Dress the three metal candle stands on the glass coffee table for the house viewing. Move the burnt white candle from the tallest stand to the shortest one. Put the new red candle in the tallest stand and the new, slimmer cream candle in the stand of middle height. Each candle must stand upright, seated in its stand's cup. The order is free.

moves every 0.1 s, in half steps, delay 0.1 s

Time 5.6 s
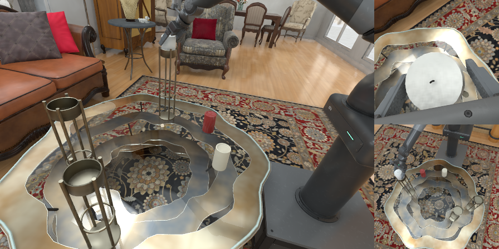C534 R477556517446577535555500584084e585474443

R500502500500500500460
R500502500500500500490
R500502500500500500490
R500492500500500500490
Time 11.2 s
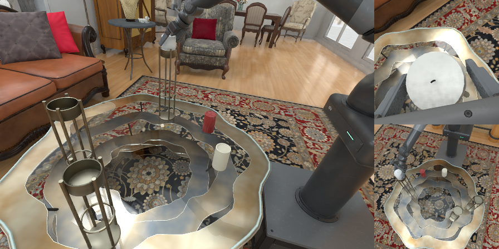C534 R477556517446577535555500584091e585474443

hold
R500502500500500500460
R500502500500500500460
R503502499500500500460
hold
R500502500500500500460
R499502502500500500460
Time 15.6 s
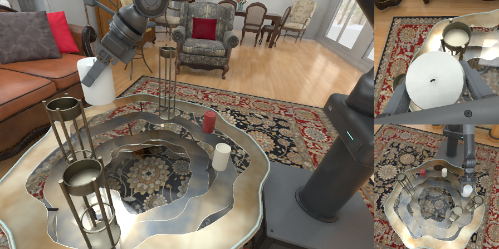C534 R446549358437577490484500599073e576469379

R495544394499486502500
R495548398500486500500
R496552404500486500500
R498554416500488500500
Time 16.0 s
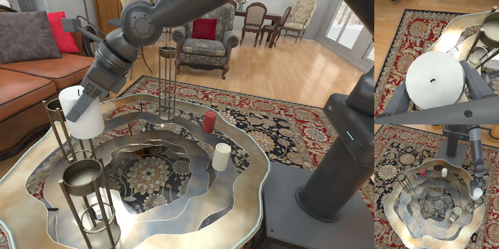C534 R445559336438577484474500597073e572479370

R499550433499492502500
R500542455499496502500
R501532475498498499500
R501520491500498500500
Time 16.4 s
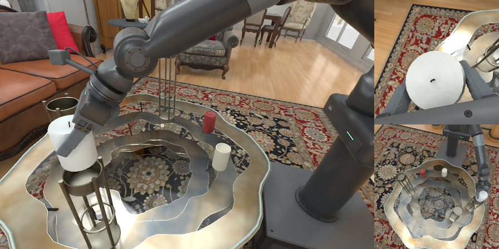C534 R445568325439577481471500596073e570487365

R500510500
hold
hold
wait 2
R501508498
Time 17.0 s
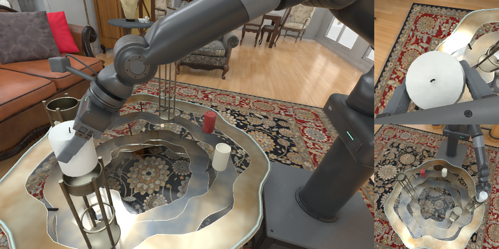C534 R445569325438576481470500595073e570488365

R504520498
R504532498
R502534501
R500538500
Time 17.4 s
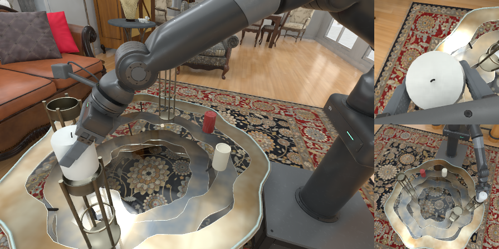C534 R445574325438576481470500595073e569490365

R500536500
R500532500
R500526500
R500522500
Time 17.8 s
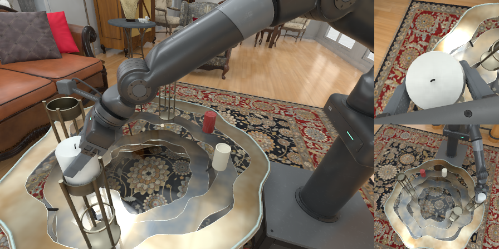C534 R445581325438576481470500595073e568494364

R500514500
hold
hold
R502504501500500500518
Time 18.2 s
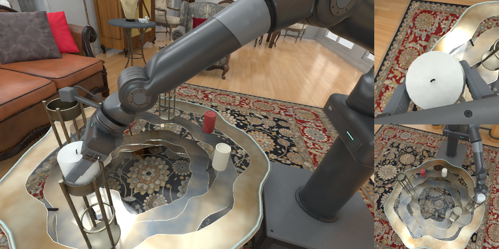C534 R445583325438576481470500595073e567496364

hold
hold
hold
hold
hold
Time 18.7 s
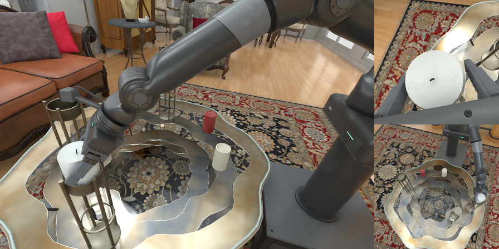C534 R445583325438576481470500595091e567496364

R503500499
R512492503
R527482510
R548470521499502497500
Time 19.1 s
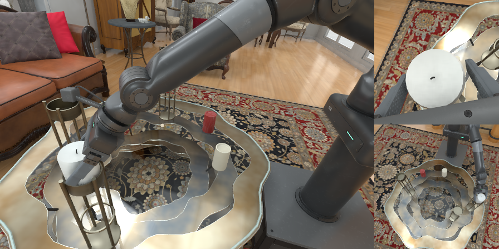C534 R447582325438576481470500595091e569491365

R567468532500504496500
R578476553501508494500
R581494574503512492500
R577510592501514494500
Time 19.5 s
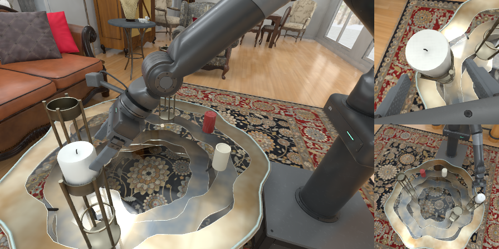C534 R461576334440578484474500597091e576472367

R569520597500514496500
R562526604500514496500
R559526602500514496500
R558528604501516494500
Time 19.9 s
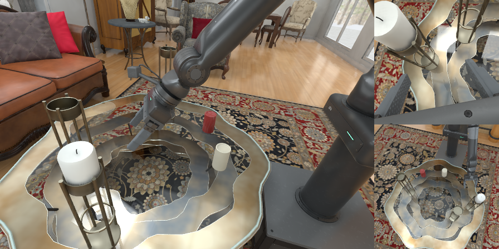C534 R475580355441580490484501599091e580463375

R559526602501518494500
R560524601502518497500
R562526602501518498500
R563530600499518497500
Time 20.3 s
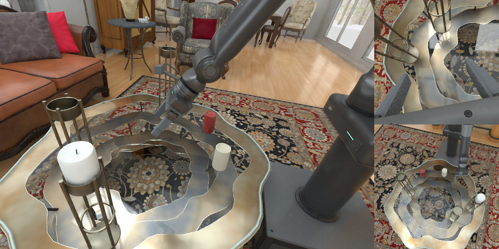C534 R488585376442582498496500600091e583458382

R563532600500518496500
R562536597500516496500
R562538597501516498500
R562540597500516500500
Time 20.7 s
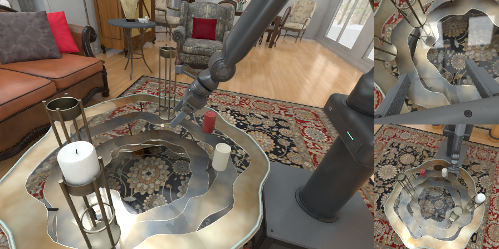C534 R500591397444583505509500600091e583457391

R563540593500518500500
R562542594500518500500
R562544594500518500500
R562546594500518500500
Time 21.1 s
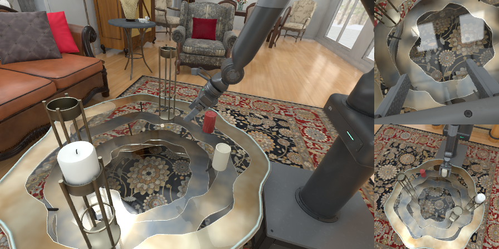C534 R513600417445583512521500598091e581460402

R561546592500518500500
R563548593500518500500
R562548594500518500500
R563550593500520500500
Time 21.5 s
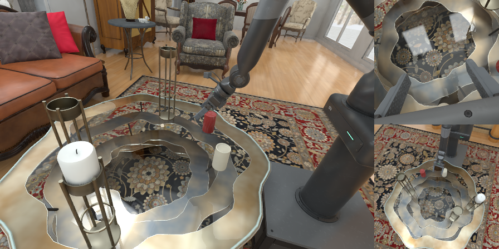C534 R526609437447583519534501594091e579466415

R560550593502520501500
R560550593502520501500
R561550592500520500500
R557550590500518500500
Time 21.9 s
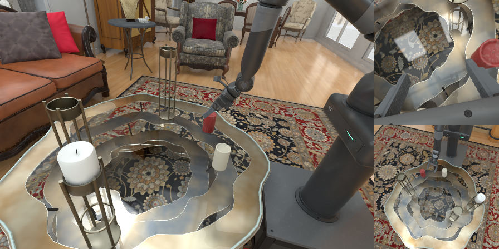C534 R539619457450582526547500588091e578475429

R555550586502518501500
R547546576502516501500
R538540561500514500500
R525530544500510500500
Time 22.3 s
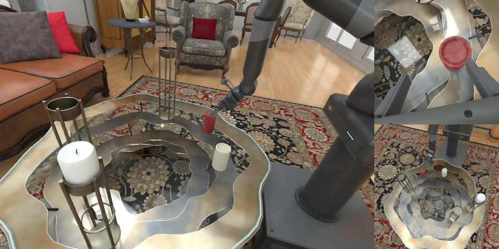C534 R549629474453582533557500582091e579484441

R514522527
R503512514
hold
hold
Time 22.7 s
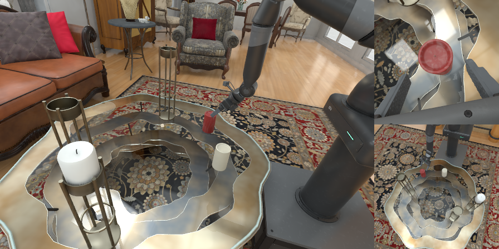C534 R552632479454582534560500580091e579487444

hold
R495512504
R486526510
R478542517
R470552522
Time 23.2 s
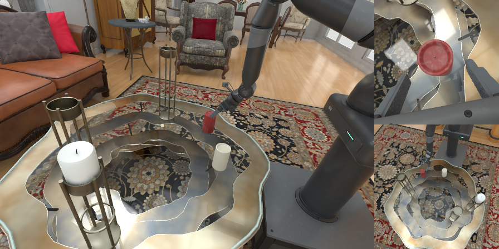C534 R550636480454582534560500580091e578491445

R469554523
R473550521
R480538518
R486528510
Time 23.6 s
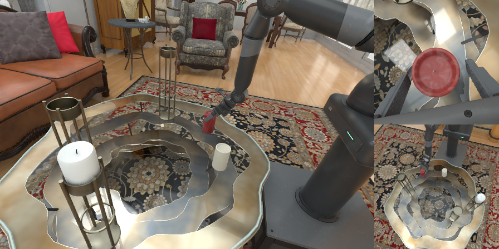C534 R544646485454582534560500580091e576502447

R492514505
hold
hold
hold
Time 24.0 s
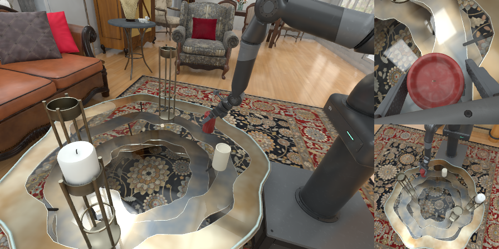C534 R542648486454582534560500580091e576503448

R500502500500500500460
R500502500500500500460
R500502500500500500460
hold
R499502502500500500460
R499502502500500500460
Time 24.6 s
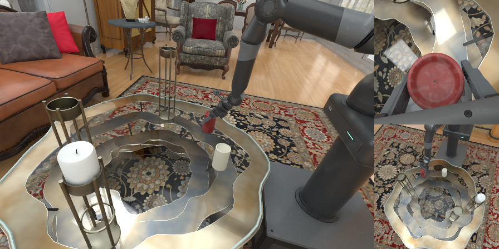C534 R542648486454582534560500580069e576503448

R500502500500500500460
R500502500500500500490
R500494500500500500490
R500478500500500500490
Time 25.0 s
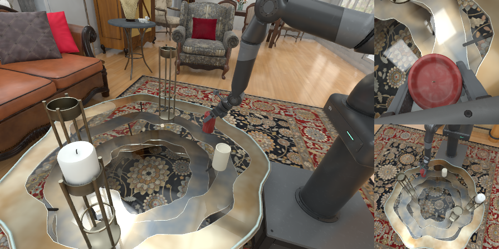C534 R543648486454582534560500580064e576503447

R493454503500502500490
R487430506
R477408511500502500500
R471396513502502501500
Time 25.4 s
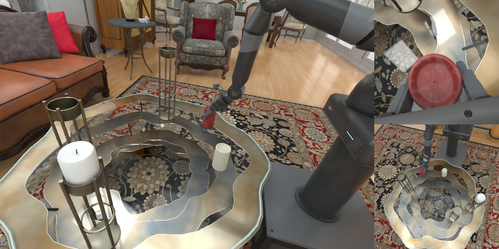C534 R540634487455582535561500579064e578490445

R466390514502504501500
R464390516500504500500
R463392517
R463392517499502502500
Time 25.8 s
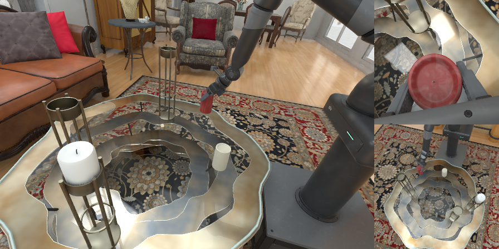C534 R533612490456582536563500578064e585472440

R464390516
R467390515
R468390513
R467390515
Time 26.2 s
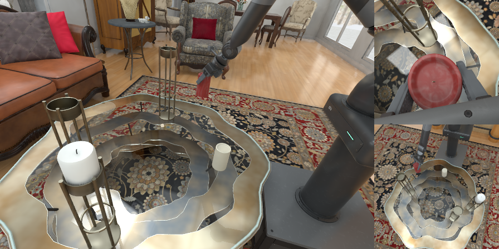C534 R526589493456582536563500578064e594458436

R464390516
R464392516
R463392515
R460392515
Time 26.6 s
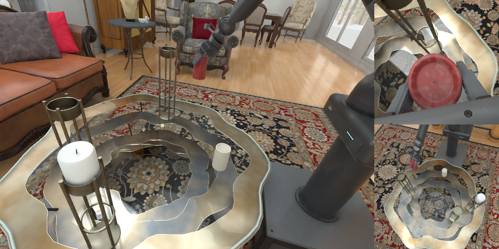C534 R518566496456582536563500578064e602448433

R458394519502498501500
R456396522
R450400523500498500500
R444402526500498500500
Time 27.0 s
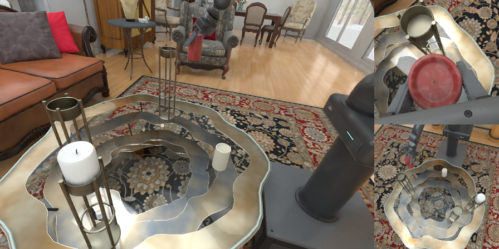C534 R509544500455582535562500578064e606444432

R433414532500496500500
R424432540502494501500
R416462545502494501500
R411496546502492501500
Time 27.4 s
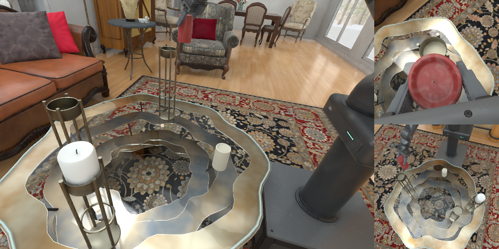C534 R493529508454582534559500580064e601451437

R419522544501492503500
R435538537501494503500
R456538525502496501500
R474534515500496500500
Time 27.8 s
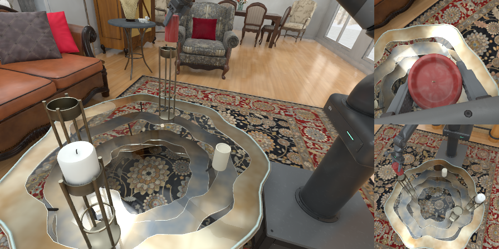C534 R479536515453582532556500583064e591468445

R489518507
R496510502
hold
hold
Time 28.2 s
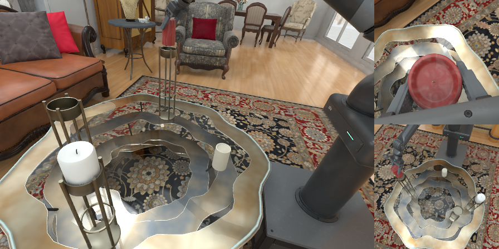C534 R477538516452582531555500584064e589471446

R501510498
R501520498
R500530500
R502534501
R503538499
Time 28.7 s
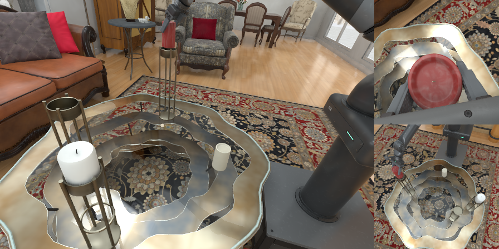C534 R477543516452582531555500584064e589473447

R503536499
R500532500
R500528500
R500520500
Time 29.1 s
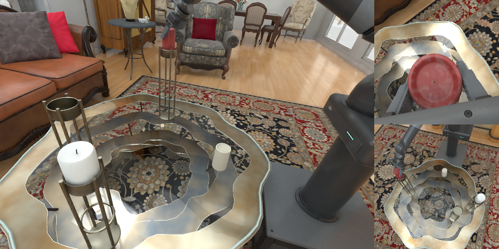C534 R477550516452582531555500584064e587475447

R501514498
hold
hold
hold
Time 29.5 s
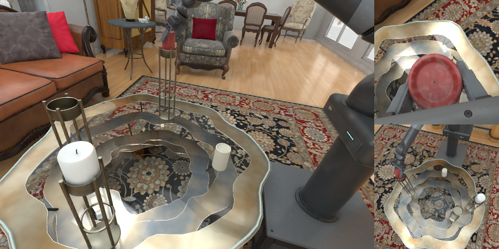C534 R477552516452582531555500584064e587475447

R500500500
hold
hold
hold
R500502500500500500528
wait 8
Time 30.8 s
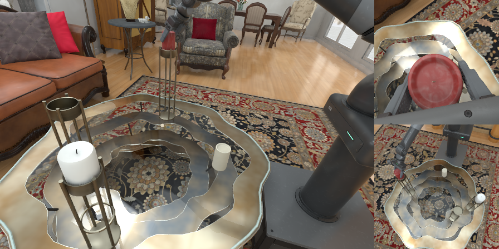C534 R477552516452582531555500584079e587476448

hold
hold
hold
R504498498
R515490491
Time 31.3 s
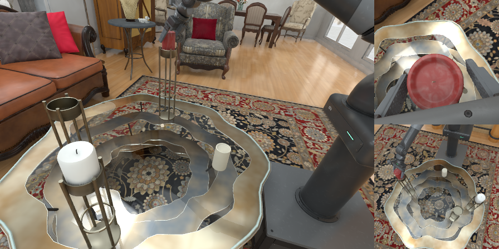C534 R477552516452582531555500584092e587475447

R528480482
R542472470502500501500
R553478455502498504500
R565500441505496508500
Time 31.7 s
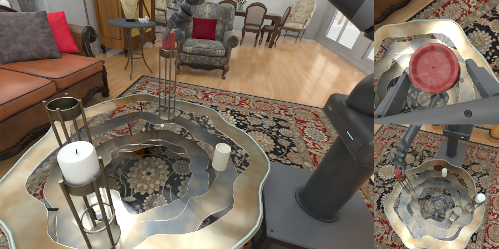C534 R484547511451581532555500584092e594462443

R568530432506496509500
R567548426507496511500
R565560425507496511500
R562566426507496511500
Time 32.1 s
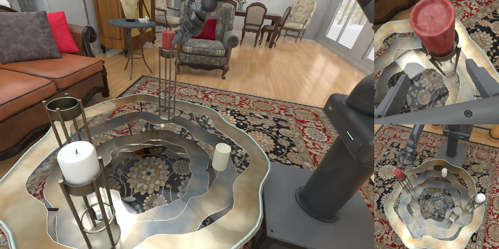C534 R498553497444576534552500585092e601450435

R559568428505496510500
R554564432505498510500
R548556441506502509500
R538544450505502508500
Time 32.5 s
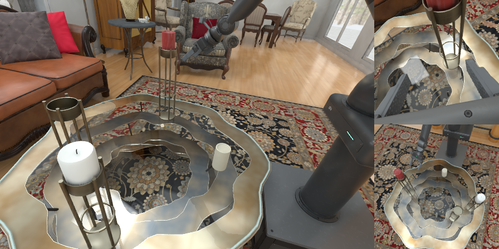C534 R510566483438570536551500586092e599448427

R532538459503502507500
R532540459503502507500
R536546449506502506500
R547554440505504508500
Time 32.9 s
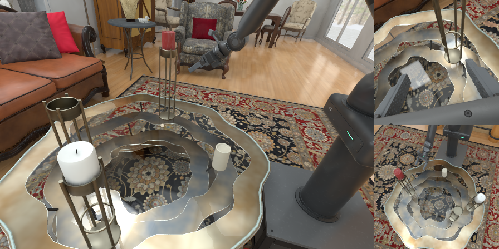C534 R518574474435565539552500585092e595450423

R553562429505504508500
R558566425506504509500
R558566425506504509500
R558568425506504509500
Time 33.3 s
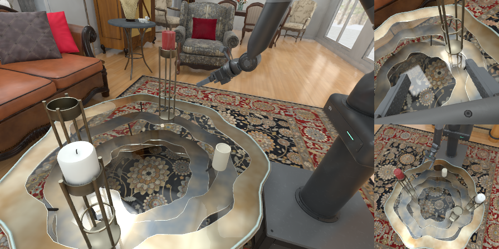C534 R529587459432559544554500584092e586457417

R556568424506504509500
R557566423506502509500
R558566425505502510500
R556568424505500510500
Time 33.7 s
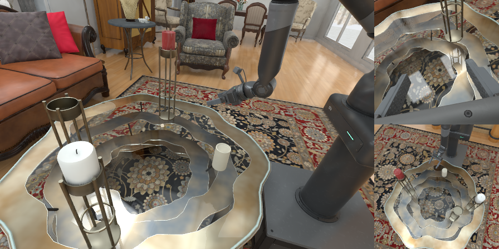C534 R542600443430553548556500583092e573473410

R556568424506500509500
R556568421506498509500
R556568424506498509500
R556568424506496509500
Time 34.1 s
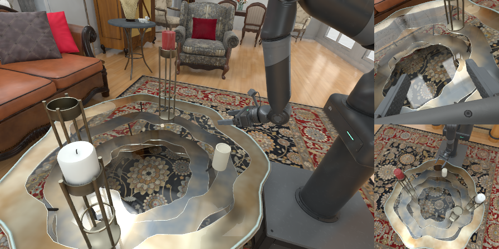C534 R554614427426546549556500583092e562497400

R555568423506496509500
R552566424505494510500
R548562431505494510500e495606431
R541556441505494508500e506586407
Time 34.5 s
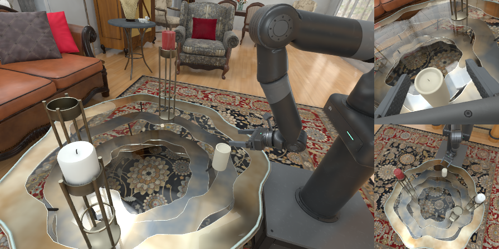C534 R565627412422539549553500585092e559524387

R531546453504494505500e514560398
R517534468502494504500e515536422
R509522482e510516454
R503512492
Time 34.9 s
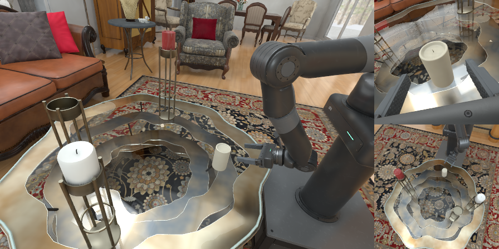C534 R571636403418534546549500587092e562535371

R501506498500500500500
R500502500
hold
R496504502e500486493
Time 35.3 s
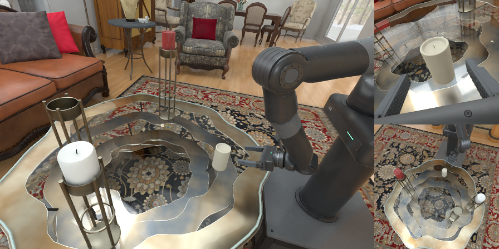C534 R571636402418534546549500587092e562535370

R486508508e504484474
R473512514e506480471
R460516522e501480491
R448522531
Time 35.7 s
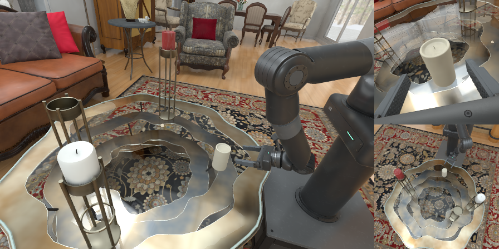C534 R567638404418534546549500587092e563534367

R436526538
R435528537
R444526534
R455520527
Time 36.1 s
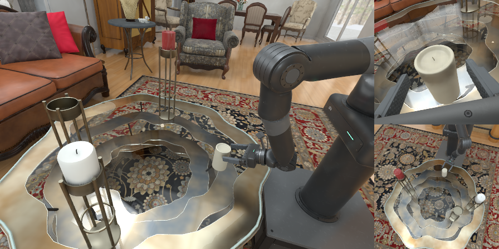C534 R555643412418534546549500587092e562534372

R470516519
R481510512
hold
hold
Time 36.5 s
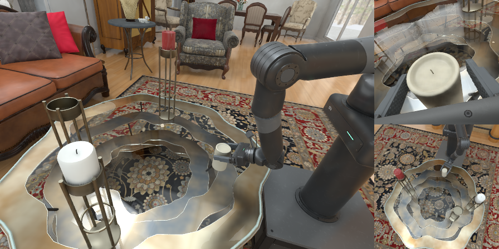C534 R549645415418534546549500587092e561534373

hold
R500502500500500500460
R498502499500500500460
R498502499500500500460
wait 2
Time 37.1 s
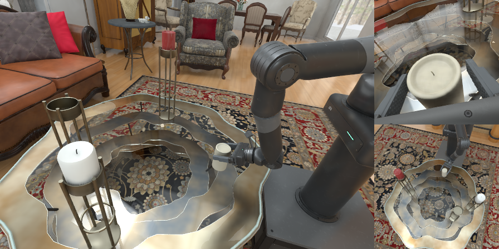C534 R549645415418534546549500587084e561534373

R500502500500500500460
R500504500500500500460
R500504500500500500490
R500504500500500500490
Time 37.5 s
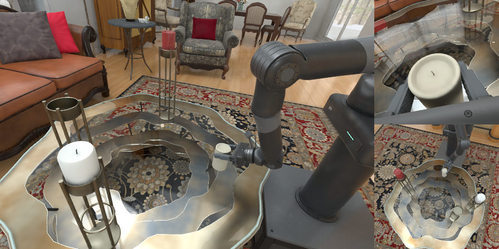C534 R549645415418534546549500587064e561534373

R500504500500500500490
R500498500500500500490
R498486499
R489470498500498500500
R473456495500496500500
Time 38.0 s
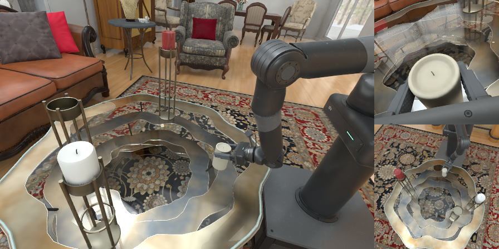C534 R548642415418534546549500587064e561531373

R454446488500492500500
R435434483500490500500
R422428482502490501500
R416424481502490501500
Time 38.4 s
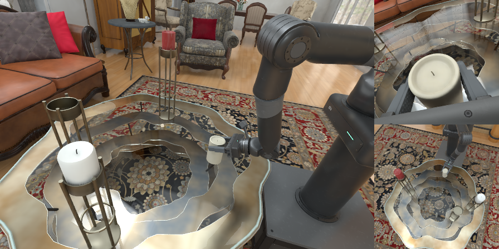C534 R535629412415535541543500590064e562514372

R415424478499488502500
R416424481499488502500
R416426481500490500500
R415426478500490500500
